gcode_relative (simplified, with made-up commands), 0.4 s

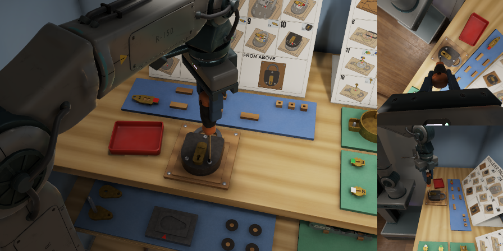R 393 -140 1064, 1 0 -100, 75 66 0, 31. Camera -93 -257 1584, 63 21 -75, 25 -97 -6

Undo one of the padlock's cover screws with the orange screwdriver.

G91 G1 X0.8 Y3.6 Z-0.9 A0.0 B-0.2 C50.9 S0.1
